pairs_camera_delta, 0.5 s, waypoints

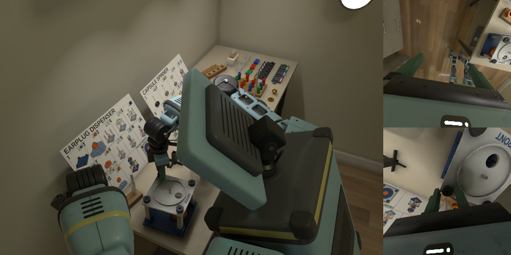R -114 170 1207, 0 78 63, 29 60 -75, 34. L -203 273 758, 0 77 64, 42 -57 70, 110. Base. Camera 1048, 1 -78 -63

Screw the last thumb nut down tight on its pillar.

R: position x=+0 y=-1 z=+0 rotation rx=+0.1 ry=-4.6 rz=-3.7 grip=-20 | L: position x=+1 y=+1 z=-1 rotation rx=-0.4 ry=+0.0 rz=+0.2 | base forward=+0 left=-1 turn_left=+0.0
